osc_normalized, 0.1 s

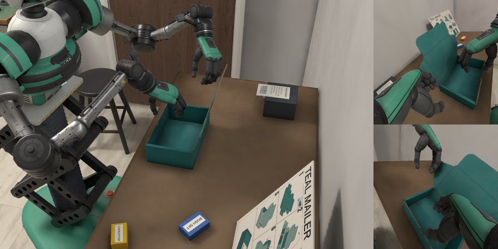R 462 8 122, -11 13 -99, 84 54 -3, 50, tips 15 14 124, 21 79 126, 4 79 125, -12 79 122, -27 82 109. L 519 177 155, -22 -32 -92, -83 55 1, 40, tips 15 -20 124, 21 -74 125, 4 -74 126, -13 -75 122, -27 -77 109. Base. Camera 870 -901 861, -27 73 -63, 94 33 -2

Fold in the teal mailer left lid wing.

[0.041, -0.039, 0.005, -0.025, -0.031, 0.100, -0.04, 0.000, 0.000, 0.000, 0.000, 0.000, 0.000, 0.000, 0.000, 0.000, 0.000, 0.000, 0.000, 0.000, 0.000, 0.000, 0.000, 0.000, 0.000, -0.004, 0.004, 0.014, 0.17, 0.000, 0.000, 0.000, 0.000, 0.000, 0.000, 0.000, 0.000, 0.000, 0.000, 0.000, 0.000, 0.000, 0.000, 0.000, 0.000, 0.000, 0.000]
